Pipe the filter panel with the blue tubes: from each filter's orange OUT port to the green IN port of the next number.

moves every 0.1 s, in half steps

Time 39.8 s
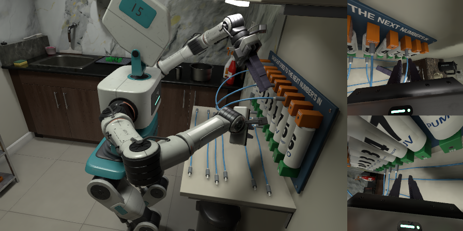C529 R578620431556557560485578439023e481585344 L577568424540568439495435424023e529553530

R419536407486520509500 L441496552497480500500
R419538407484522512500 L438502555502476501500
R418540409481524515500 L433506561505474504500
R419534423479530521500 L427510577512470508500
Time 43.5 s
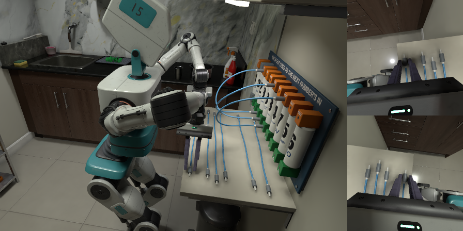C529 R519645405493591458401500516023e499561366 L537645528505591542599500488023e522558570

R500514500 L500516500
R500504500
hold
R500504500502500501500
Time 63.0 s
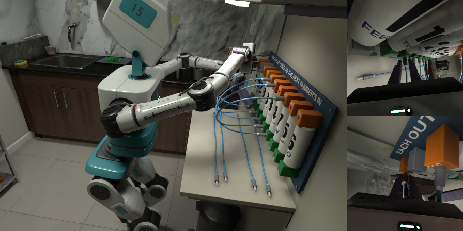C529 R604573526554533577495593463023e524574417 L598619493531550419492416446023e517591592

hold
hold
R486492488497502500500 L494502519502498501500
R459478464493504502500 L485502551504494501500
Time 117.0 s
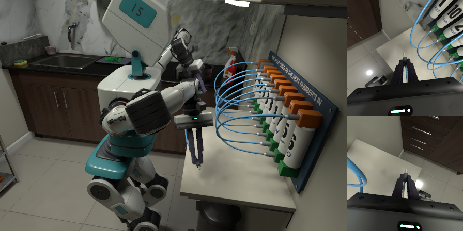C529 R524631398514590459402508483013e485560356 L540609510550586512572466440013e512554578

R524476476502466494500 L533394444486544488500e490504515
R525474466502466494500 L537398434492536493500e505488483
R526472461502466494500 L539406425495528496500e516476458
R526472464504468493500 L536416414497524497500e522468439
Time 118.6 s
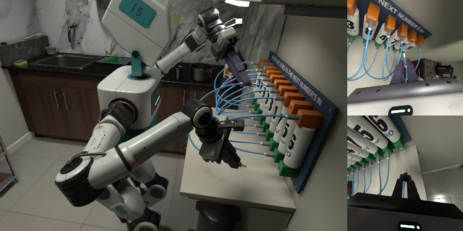C529 R554618385556578528467552421013e452592336 L561564417544566439503431427013e527551526

R579508501525460490500 L556546403473528500500
R583508496518470492500e562474509 L565544429477524501500
R579506495510482495500e566472513 L568530459484514500500
R551500497505492497500e549480511 L547516483492506501500
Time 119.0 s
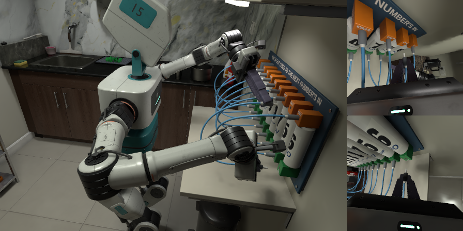C529 R572620384551569551488565425013e465587338 L574573401532555423492421439013e536565519

R520500499e517494505 L518506495
L501500498
R497498500498500499500
hold
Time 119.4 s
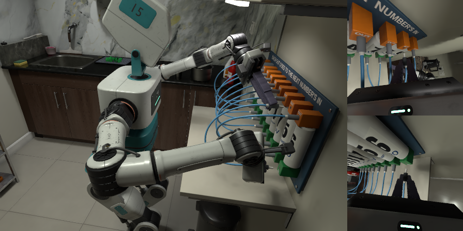C529 R574620384551568553489566425013e467586339 L577573400532554422491420440013e536567518

hold
hold
L500500500
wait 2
R513498501 L512498495
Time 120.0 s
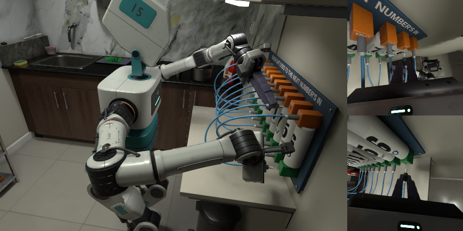C529 R574620384551568552489565425013e467586339 L577573400532555422492420440013e536567518

R525496498 L524496491500498497500
R528498498 L526498491
R523498499 L522500496
R518498497 L518500497
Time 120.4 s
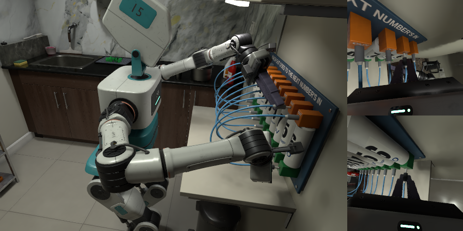C529 R580619384550568553489565425013e472585340 L582573398533554423491420440013e536568515

R517500496 L517500499
R514500499 L517498496
hold
hold
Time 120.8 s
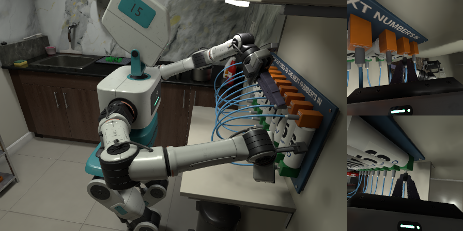C529 R581619383550569552489565425013e474584341 L582573399532556423492421439013e535568513

L504498498
L494498500
L496496502
L504498501
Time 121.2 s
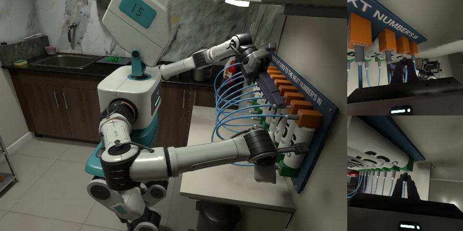C529 R581619383550569553489565425013e474584341 L581573399533554423491420440013e536567515

L516500500
L520502499
L521502500
hold
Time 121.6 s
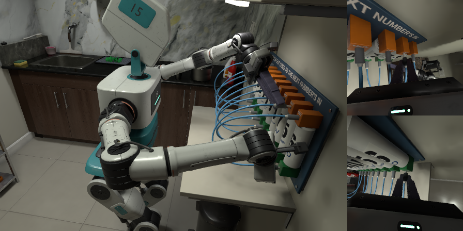C529 R581619383550569552489565425013e474584341 L582572399531555422491420440013e535568514

hold
L507502501
L496502502
L498504499
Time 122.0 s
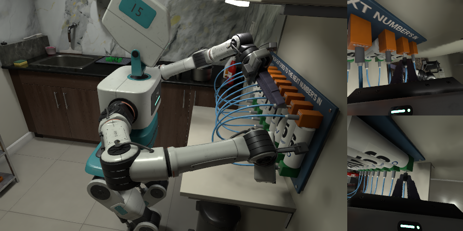C529 R581619383550569553489565425013e474584341 L582572399533554423491420440013e536567515

L505506494
L514504493
L517500496
L520502496
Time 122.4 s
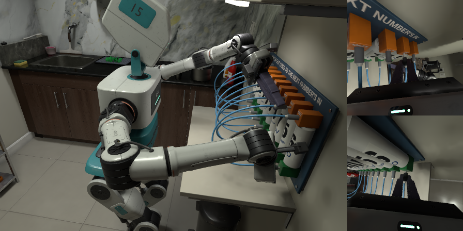C529 R581619383550569552489565425013e474584341 L582573398532555423492421440013e535568513

hold
hold
L504502495
L494502498
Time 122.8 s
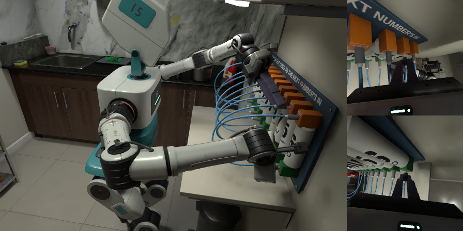C529 R581619383550569552489565425013e474584341 L582573398532555423492420440013e536568514

L497500500
L505500504
L516502503
L518502500
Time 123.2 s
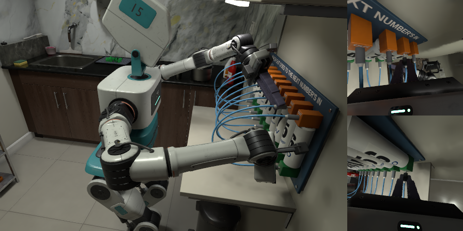C529 R581619383550569553489565425013e474584341 L583573399533554422491420440013e536568514

hold
hold
hold
hold
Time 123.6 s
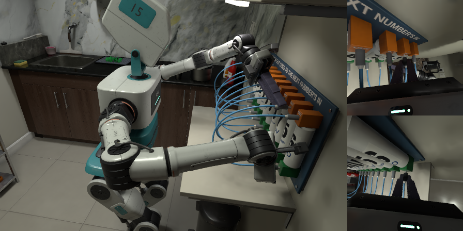C529 R581619383550569552489565425013e474584341 L583573399532554422491420440013e536568514

R513500498500502497500 L523500499
R525498496 L535500499500496497500
R532498494500504494500 L542498497498494496500
R539496492 L549498498498492493500
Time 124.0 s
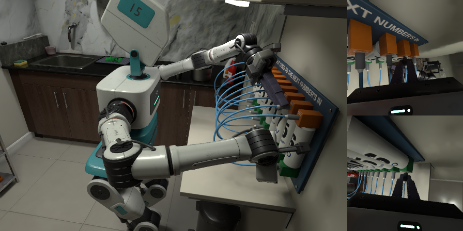C529 R582619383550569552489565425013e476584342 L584573398532556423492421439013e535569511

R546496490499506492500 L559496496497490492500
R550496488501508490500 L568496496
R547496488 L562496496494490492500
R545496489501508490500 L559496496
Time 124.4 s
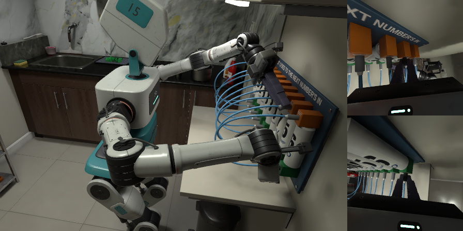C529 R583619383550570552489565425013e478584343 L586573398532557424492422438013e534569508

R531496492501506490500 L541498499492492493500
R517498496501504493500 L523498499493494496500
R506498500501504496500 L507498501494498498500
R497500500501502498500 L499500502
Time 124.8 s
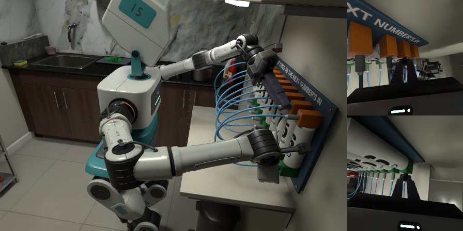C529 R583619383550569552489565425013e476584342 L586573398532555423491420440013e535569511

R496500502 L497500503498498499500
L497500503
L496500502500500500500
hold
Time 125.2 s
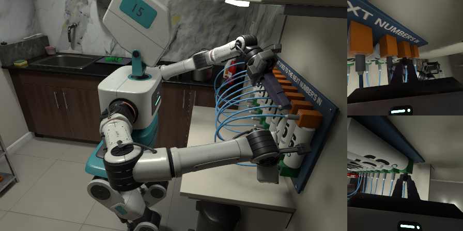C529 R583619383551568552489565425013e475585341 L586573398533554422491420441013e536569513

R494500500500500500527 L496500502500500500527
R494500500
R496500502
hold
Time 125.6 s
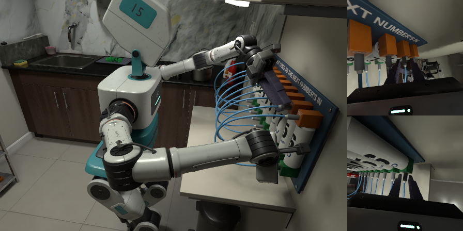C529 R583619383551568552489565425035e475585341 L584573398532554422491420441040e536569513

hold
R500500500
R497496497 L500498506
R485480484 L489480522498496499500
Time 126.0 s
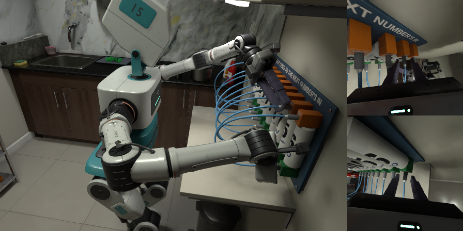C529 R582619382551569552489565425040e474585341 L584572398533554422491420441040e536568513

R472458468498502499500e471490493 L474458541493492496500
R460434452497506497500 L455430554484488494500
R452422439497508497500 L446414559480486493500
R449420434497508497500 L443408562480484493500
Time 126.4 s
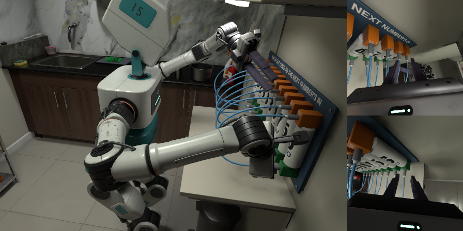C529 R573604371555568549487564425040e467583339 L575557411543542420492414450040e535562529

R450418432497508497500 L442408563480482493500
R447420433497508497500 L438410565478480494500e459450568
R442428436498508499500 L436420564480482496500
R430456452 L436456561493492499500
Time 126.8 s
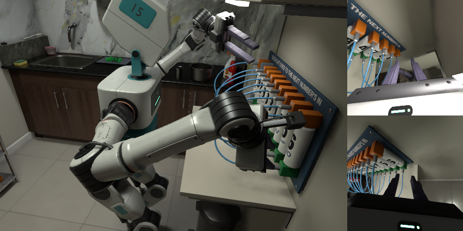C529 R561588357559568544484564425040e460583338 L561538425556528422494408462040e527552544

R426494475500498500500 L442500550506504502500
R446546516502490504500 L473562522520518507500
R471584549503486505500 L504608490532530512500
R491594559505486507500 L521618476533530513500
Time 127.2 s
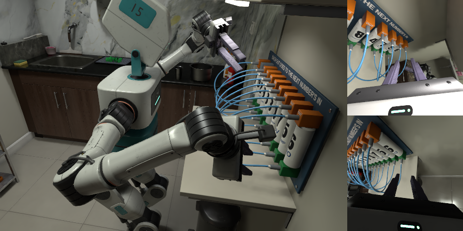C529 R551599362554568549487564425040e451591336 L557554428542544421493415448040e529555549

R495578551505488504500 L517598475529524512500
R496544531503494503500 L506554484517514507500
L502518494
hold
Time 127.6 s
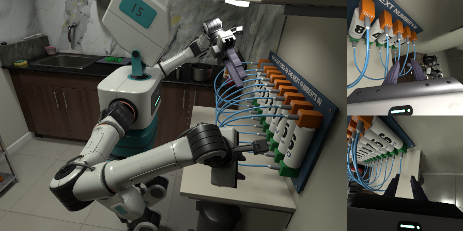C529 R550607367551568552489566425040e449595336 L558564425532554422491420440040e533561544

R500500500
hold
hold
hold
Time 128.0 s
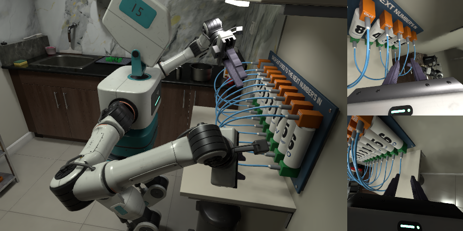C529 R550607367551568552489566425040e449595336 L558563425533554423491420441040e533561544

hold
hold
hold
hold
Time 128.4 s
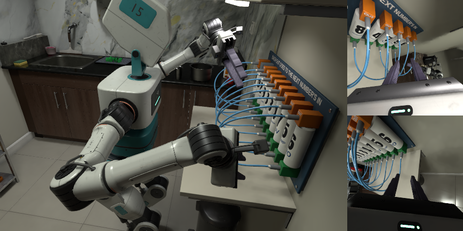C529 R550607367551568552489566425040e449595336 L558563425533554423492420441040e533560544

done
